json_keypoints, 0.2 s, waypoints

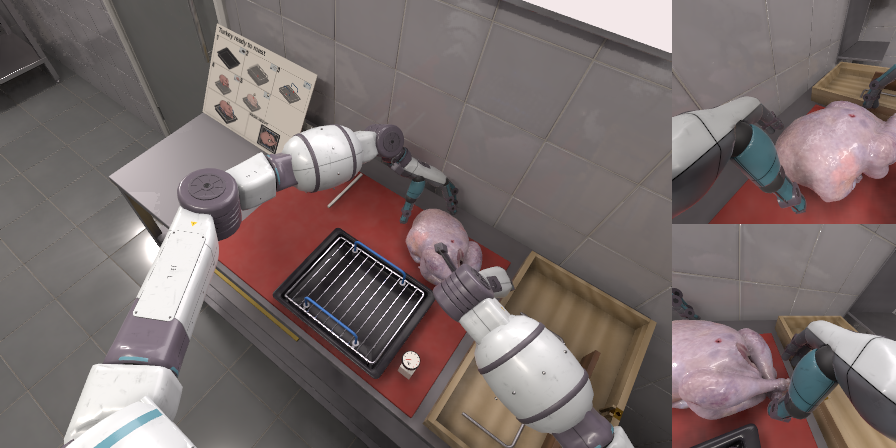R 773 -21 88, 16 20 -97, 80 -60 0, 78, tips 21 9 153, 30 107 155, 6 107 154. L 909 181 80, -26 -36 -90, -81 59 0, 119, tips 21 14 152, 30 -127 154, 5 -130 155. Base. Camera 240 -23 986, 44 35 -83, 63 -78 1
{"right": {"points": [753.9, -45.7, 204.4, 733.5, 8.2, 88.3, 811.6, -50.9, 88.5], "thumb": [21.1, 8.9, 153.1], "index": [30.0, 106.9, 154.8], "middle": [5.8, 107.5, 154.4]}, "left": {"points": [940.4, 224.0, 188.2, 853.4, 222.5, 80.2, 965.3, 140.1, 80.6], "thumb": [21.0, 13.7, 151.7], "index": [29.6, -127.2, 154.4], "middle": [5.3, -130.4, 154.7]}, "base": [0.0, 0.0, 0.000]}

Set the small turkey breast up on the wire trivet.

{"right": {"points": [754.9, -40.2, 180.7, 735.4, 14.0, 64.6, 812.6, -46.4, 64.8], "thumb": [21.3, 8.7, 153.1], "index": [30.1, 107.1, 154.8], "middle": [5.8, 108.2, 154.5]}, "left": {"points": [936.9, 211.3, 164.8, 850.0, 212.0, 56.8, 959.8, 126.9, 57.2], "thumb": [21.0, 14.1, 152.3], "index": [30.2, -129.3, 153.8], "middle": [5.4, -130.6, 154.7]}}
